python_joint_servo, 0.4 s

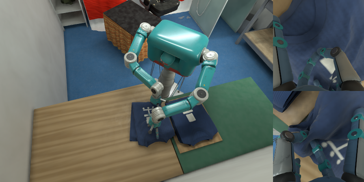R joints 91 9 -76 70 -98 79 -63, 466 92 33, 10 10 -99, 79 -62 2, 4, tips 0 -32 122, 85 0 117, 0 -15 117, -76 0 122. L joints 84 30 -66 52 -97 86 -1, 624 165 53, 6 -4 -100, 78 -62 7, 0, tips 0 5 121, 89 0 114, 0 -5 119, -89 0 114. Torso joints 343. Base. Camera 971 255 1132, -42 -28 -86, -56 83 0
right.servo_j([1.593, 0.161, -1.329, 1.227, -1.716, 1.380, -1.096])
right.gripper.move(0.004)
right.move_thumb(0.000, -0.032, 0.122)
right.move_index(0.085, 0.000, 0.117)
right.move_middle(0.000, -0.015, 0.117)
right.move_ring(-0.076, 0.000, 0.122)
left.servo_j([1.470, 0.530, -1.157, 0.910, -1.698, 1.503, -0.014])
left.gripper.move(0.000)
left.move_thumb(0.000, 0.005, 0.121)
left.move_index(0.089, 0.000, 0.114)
left.move_middle(0.000, -0.005, 0.119)
left.move_ring(-0.089, 0.000, 0.114)
torso.move(0.343)
base.move(0.000, 0.000, 0.000)

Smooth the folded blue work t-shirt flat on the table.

right.gripper.move(0.000)
right.move_thumb(0.000, 0.001, 0.104)
right.move_index(0.086, 0.000, 0.117)
right.move_middle(0.000, -0.043, 0.082)
right.move_ring(-0.075, 0.000, 0.122)
left.servo_j([1.440, 0.514, -1.169, 0.923, -1.717, 1.460, -0.010])
left.move_thumb(0.000, -0.003, 0.116)
left.move_index(0.092, 0.000, 0.113)
left.move_middle(0.000, 0.007, 0.112)
left.move_ring(-0.092, 0.000, 0.112)
